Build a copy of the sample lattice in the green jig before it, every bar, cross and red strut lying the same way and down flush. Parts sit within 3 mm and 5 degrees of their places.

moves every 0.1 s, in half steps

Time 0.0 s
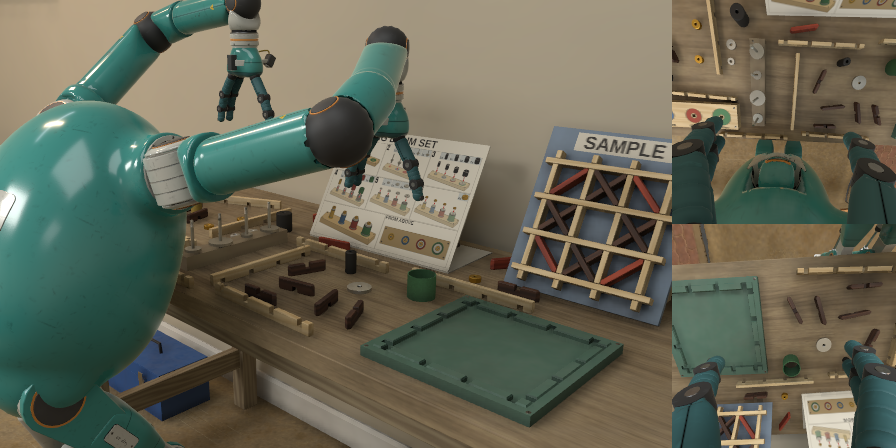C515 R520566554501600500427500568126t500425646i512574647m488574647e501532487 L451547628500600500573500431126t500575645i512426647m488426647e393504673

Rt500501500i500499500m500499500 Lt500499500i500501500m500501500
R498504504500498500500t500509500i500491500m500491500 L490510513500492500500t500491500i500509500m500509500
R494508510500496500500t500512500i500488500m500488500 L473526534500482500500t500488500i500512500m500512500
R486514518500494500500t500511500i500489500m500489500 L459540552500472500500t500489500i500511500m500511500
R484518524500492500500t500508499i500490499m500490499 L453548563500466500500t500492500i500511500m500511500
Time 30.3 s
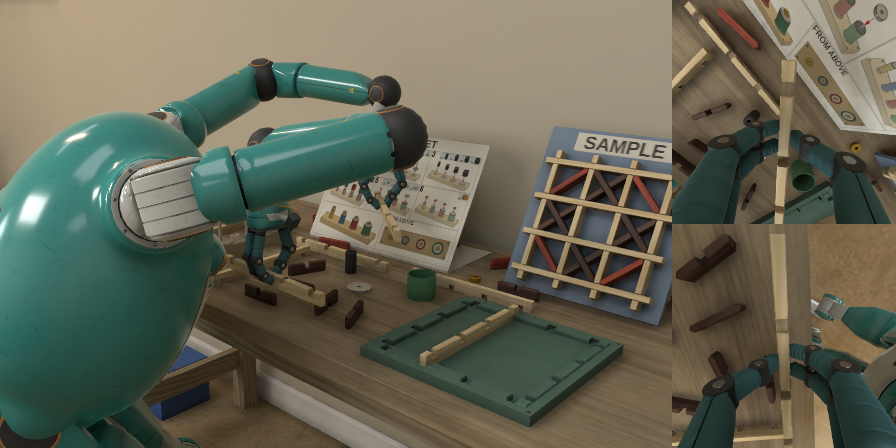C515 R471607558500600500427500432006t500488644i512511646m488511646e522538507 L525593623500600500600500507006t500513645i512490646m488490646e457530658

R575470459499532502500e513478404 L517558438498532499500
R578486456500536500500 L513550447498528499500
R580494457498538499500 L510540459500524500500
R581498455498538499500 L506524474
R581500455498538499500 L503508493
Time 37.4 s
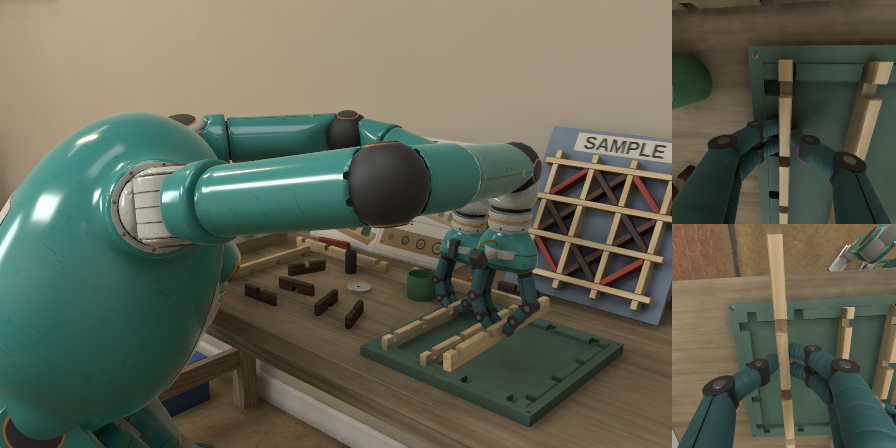C515 R561603493500600500427500569006t500488645i512511646m488511646e514538436 L555621551492600503570508429006t500513645i512490646m488490646e505551599

L498504499t500501500i500499500m500499500
Lt500502500i500497500m500497500
L500502500t500502499i500495500m500496500
L500498500t500503500i500495501m500496500
L500482500t500502500i500495501
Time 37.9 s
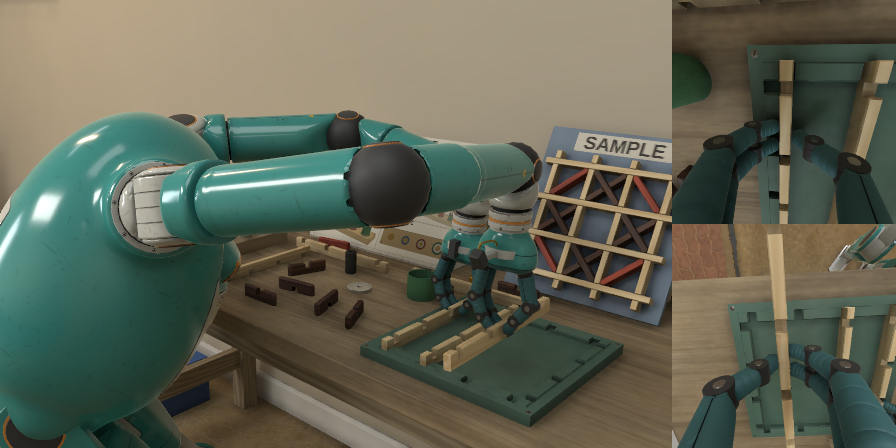C515 R561603493500600500427500569006t500488645i512511646m488511646e514538436 L555621551492600503569508428014t500518645i512486646m488487646e505551599

L497466497t500501500i500496501m500496500
L484474472497498497500e499474497
L470490442497498492500m500497500
L463498431497496490500
L466500436496496490500
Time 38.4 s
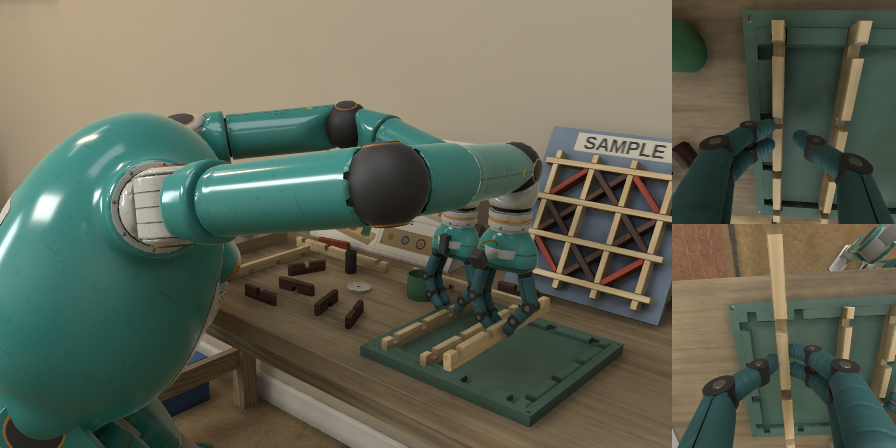C515 R561603493500600500427500569006t500488645i512511646m488511646e514538436 L550616541497600502571504430019t500518645i512483647m488483646e505546598

L479508461
L494512489t500501500
L500510500
R502500505 L500504500
R516502528 L500480500i500498501m500499501
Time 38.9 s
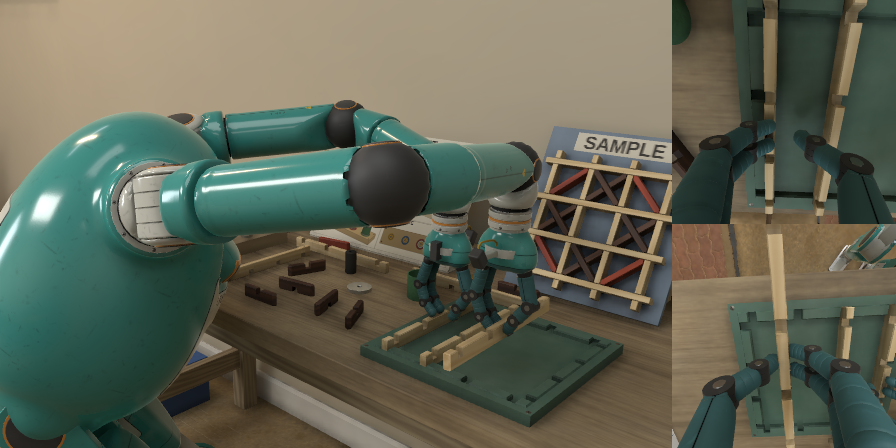C515 R561603493500600500427500569006t500488645i512511646m488511646e514538436 L547617536499600500572501430019t500519645i512483646m488483646e505546596

R534506555 L501454507
R544510578503500503500 L504452543i500499500
R547518586504500506500 L504468580
R537538569 L506482597
R521550543502498501500e518522546 L506492597500500500500
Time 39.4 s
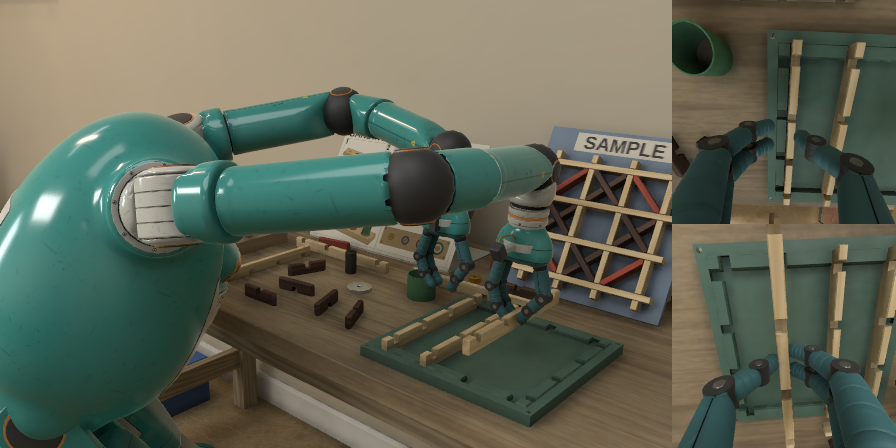C515 R571608512496600502427496568006t500488645i512511646m488511646e524544456 L548608550499600500572500430021t500519645i512482647m488481647e502540609

R508536516e509514521 L503496583
R503510503 L502496564
L503498536
R500500500 L501500513
hold
